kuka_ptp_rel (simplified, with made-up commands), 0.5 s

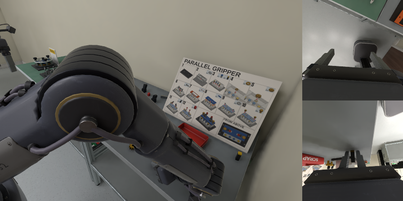R joints 49 43 -11 79 41 72 41, 423 -470 19, 37 65 -67, -87 50 0, 21. L joints -1 12 -3 93 -20 74 3, 434 296 230, 0 0 -100, 0 -100 0, 110. Torso joints 527. Base. Camera 93 -574 494, 78 33 -53, 41 -91 4

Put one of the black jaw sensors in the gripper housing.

R: PTP_REL {A1 -10.05, A2 -9.18, A3 -5.57, A4 4.83, A5 -8.99, A6 -6.48, A7 9.99}
